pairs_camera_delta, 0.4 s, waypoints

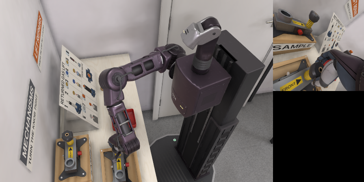R -95 266 1146, 1 62 79, -64 -61 48, 42, tips 6 9 104, 21 62 105, 4 66 106, -8 36 47, -18 35 43. Base. Camera 1190, -1 -62 -78

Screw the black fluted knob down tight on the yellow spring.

position x=+1 y=+0 z=-1 rotation rx=+0.0 ry=+0.5 rz=+0.5 grip=-14 thumb thumb_x=+15 thumb_y=+47 thumb_z=-18 index index_x=-4 index_y=-24 index_z=-8 middle middle_x=+1 middle_y=-28 middle_z=-12 ring ring_x=+0 ring_y=+0 ring_z=+0 little little_x=+0 little_y=+0 little_z=+0 | base forward=+0 left=+0 turn_left=+0.0
